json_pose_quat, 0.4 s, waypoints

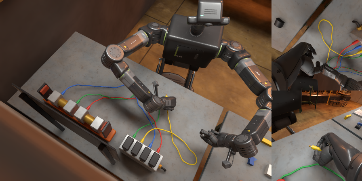R 356 -46 881, -40 -12 -91, -29 96 0, 1, tips 18 34 106, 19 57 107, 6 44 68, -10 40 60, -21 40 54. L 537 140 1001, -36 -86 -35, -3 -36 93, 14, tips 17 -26 107, 18 -68 108, 6 -43 74, -10 -41 66, -21 -39 60. Base. Camera 855 -111 1943, -43 -11 -90, -29 96 2
{"right": {"position": [0.356, -0.046, 0.881], "rotation": [0.214, 0.144, -0.966, 0.033], "gripper": 0.001, "thumb": [0.018, 0.034, 0.106], "index": [0.019, 0.057, 0.107], "middle": [0.006, 0.044, 0.068], "ring": [-0.010, 0.040, 0.060], "little": [-0.021, 0.040, 0.054]}, "left": {"position": [0.537, 0.140, 1.001], "rotation": [0.553, 0.813, -0.118, -0.143], "gripper": 0.014, "thumb": [0.017, -0.026, 0.107], "index": [0.018, -0.068, 0.108], "middle": [0.006, -0.043, 0.074], "ring": [-0.010, -0.041, 0.066], "little": [-0.021, -0.039, 0.060]}, "base": [0.000, 0.000, 0.000]}

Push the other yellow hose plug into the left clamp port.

{"right": {"position": [0.356, -0.047, 0.941], "rotation": [0.215, 0.144, -0.965, 0.033], "thumb": [0.019, 0.045, 0.100], "index": [0.021, 0.047, 0.102], "middle": [0.006, 0.044, 0.064], "ring": [-0.010, 0.041, 0.057], "little": [-0.021, 0.041, 0.052]}, "left": {"middle": [0.006, -0.044, 0.073]}}
